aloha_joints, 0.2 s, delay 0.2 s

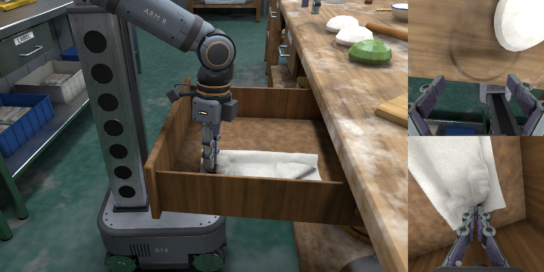R joints -39 29 97 20 -60 36, 173 -378 681, -5 -10 -99, -48 -87 11, 3. L joints 22 0 78 0 -99 0, 532 216 855, 0 0 -100, 0 -100 0, 106. Torso joints 805. Camera 164 -908 1079, 0 84 -54, 100 -1 -3
[0.378, -0.001, 1.353, -0.003, -1.732, -0.001, 1.00, -0.685, 0.502, 1.693, 0.352, -1.055, 0.627, 0.03, 0.805]

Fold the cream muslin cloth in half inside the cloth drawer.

[0.378, -0.001, 1.353, -0.003, -1.732, -0.001, 1.00, -0.597, 0.301, 1.742, 0.006, -1.306, 0.652, 0.00, 0.805]
